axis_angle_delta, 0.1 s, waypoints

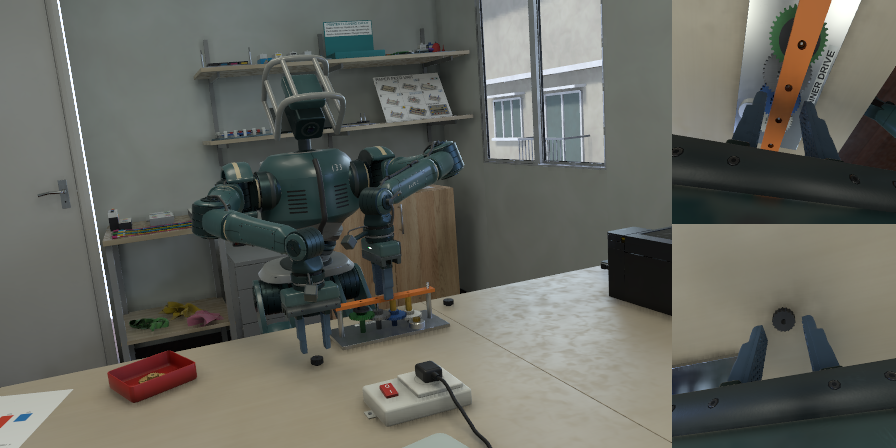R 603 -177 794, 0 0 -100, 1 -100 0, 38. L 503 22 844, 0 0 -100, -100 -4 0, 36. Base. Camera 1726 -459 1233, -94 29 -17, 31 94 -10

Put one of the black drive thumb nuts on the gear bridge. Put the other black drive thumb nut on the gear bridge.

right position: 0.0 0.0 0.0; rotation: -0.73 0.27 -0.62 0.1
left position: -0.6 1.2 1.4; rotation: 0.00 -0.01 1.00 5.1
base: 0.0 0.0 0.0
